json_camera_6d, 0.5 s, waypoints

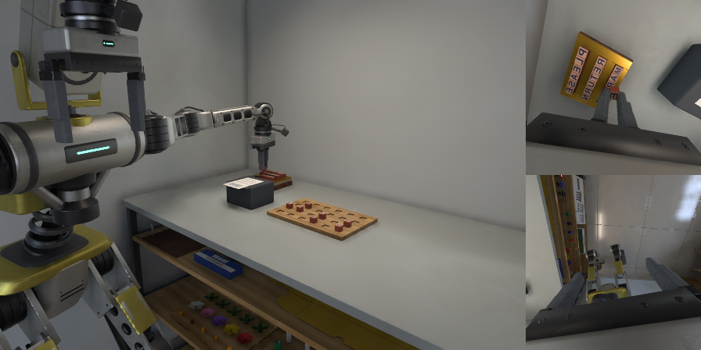R -215 -65 489, 0 97 25, -45 23 -87, 110. L 2 -34 1374, 0 97 25, -48 22 -85, 15. Base. Camera 396, 0 -97 -25
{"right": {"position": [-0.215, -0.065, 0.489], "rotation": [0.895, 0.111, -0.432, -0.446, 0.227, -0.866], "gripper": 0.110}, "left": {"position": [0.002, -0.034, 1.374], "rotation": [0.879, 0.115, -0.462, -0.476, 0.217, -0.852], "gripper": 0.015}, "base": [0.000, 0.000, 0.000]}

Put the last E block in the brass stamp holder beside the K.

{"right": {"position": [-0.215, -0.065, 0.489], "rotation": [0.895, 0.110, -0.432, -0.446, 0.227, -0.866], "gripper": 0.110}, "left": {"position": [-0.018, -0.036, 1.404], "rotation": [0.742, 0.171, -0.649, -0.671, 0.184, -0.719], "gripper": 0.000}, "base": [0.000, 0.000, 0.000]}
